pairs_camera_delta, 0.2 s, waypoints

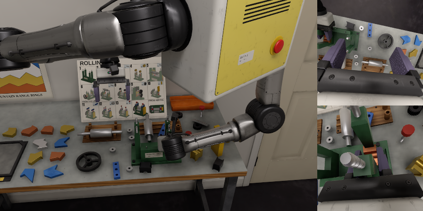R 40 139 1096, -7 -2 100, 100 -5 6, 29. L -160 -28 950, 5 99 13, -99 6 -8, 94. Base. Camera 830, -1 -82 -57

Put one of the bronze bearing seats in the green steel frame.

R: position x=+0 y=+1 z=+0 rotation rx=-0.2 ry=-0.6 rz=-0.6 grip=+5 | L: position x=+0 y=+0 z=+0 | base forward=+0 left=+1 turn_left=+0.0
